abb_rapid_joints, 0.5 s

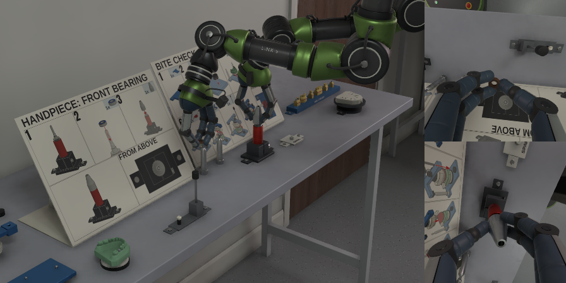R joints -47 16 72 -18 -56 -147, 458 147 117, -8 -2 -100, -94 -34 8, 15, tips 0 -15 143, 12 15 146, -12 18 146. L joints 24 -2 100 -33 -83 -114, 415 428 156, 0 -7 -100, -1 100 -7, 3, tips 0 13 144, 12 -10 146, -12 -5 146. Torso joints 826. Base. Camera -582 1528 817, 60 -69 -41, -76 -65 -1
T_ROB_R: MoveAbsJ [-46.6,15.7,72.0,-17.9,-56.5,-147.2], vmax, fine, tool0;
T_ROB_R: g_MoveTo 14.7;
T_ROB_R: Set_thumb [0.0,-15.3,143.3];
T_ROB_R: Set_index [11.5,14.8,145.6];
T_ROB_R: Set_middle [-11.5,18.1,145.7];
T_ROB_L: MoveAbsJ [24.3,-2.1,100.4,-32.8,-83.4,-114.1], vmax, fine, tool0;
T_ROB_L: g_MoveTo 3.1;
T_ROB_L: Set_thumb [0.0,12.6,144.4];
T_ROB_L: Set_index [11.5,-10.2,146.1];
T_ROB_L: Set_middle [-11.5,-5.2,145.8];
Set_torso [826.3];
Set_base [0.0,0.0,0.0];

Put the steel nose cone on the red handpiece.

T_ROB_R: MoveAbsJ [-49.9,17.1,68.8,-34.2,-67.3,-113.3], vmax, fine, tool0;
T_ROB_R: g_MoveTo 19.9;
T_ROB_R: Set_thumb [0.0,-18.6,143.6];
T_ROB_R: Set_index [11.5,18.2,145.8];
T_ROB_R: Set_middle [-11.5,21.4,146.0];
T_ROB_L: MoveAbsJ [24.3,-2.2,100.6,-32.8,-83.5,-114.2], vmax, fine, tool0;
T_ROB_L: g_MoveTo 0.0;
T_ROB_L: Set_thumb [0.0,4.3,141.3];
T_ROB_L: Set_index [11.5,2.6,140.6];
T_ROB_L: Set_middle [-11.5,-4.6,145.6];
Set_base [0.0,0.1,0.0];
